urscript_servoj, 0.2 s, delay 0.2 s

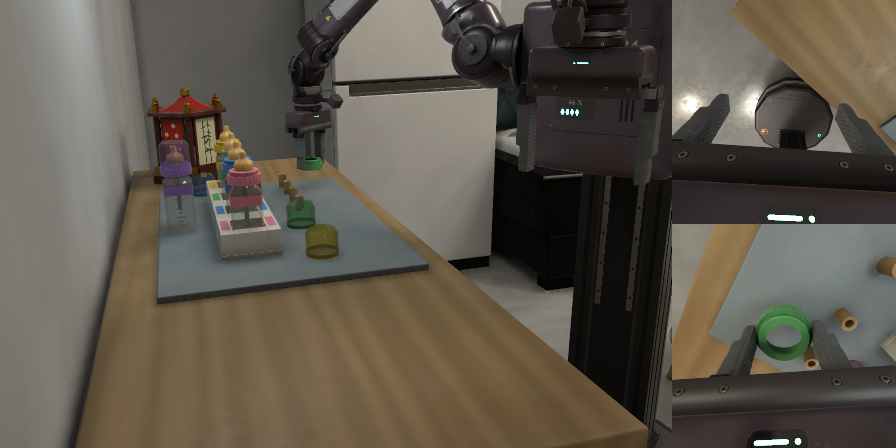R joints 17 144 -86 104 -25 38 -14, 78 -661 73, 0 0 -100, 100 3 0, 55. L joints 140 17 -125 90 -75 47 154, 501 104 230, 0 0 -100, 0 -100 0, 110. Torso joints 573. Base. Camera 1180 332 384, -73 -61 -30, -63 77 -3
servoj([0.3009, 2.5077, -1.4959, 1.8189, -0.4357, 0.6614, -0.2439]) # right
rq_move(127) # right
servoj([2.4365, 0.3008, -2.1812, 1.5658, -1.3007, 0.8149, 2.6874]) # left
rq_move(0) # left
set_torso([0.573])
set_base([0.000, 0.000, 0.0000])

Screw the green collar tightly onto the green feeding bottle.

servoj([0.2237, 2.5680, -1.2562, 1.8260, -0.5300, 0.7514, -0.9393]) # right
rq_move(140) # right
servoj([2.4393, 0.3015, -2.1793, 1.5678, -1.3024, 0.8163, 2.6885]) # left
set_base([0.000, 0.000, -0.0001])
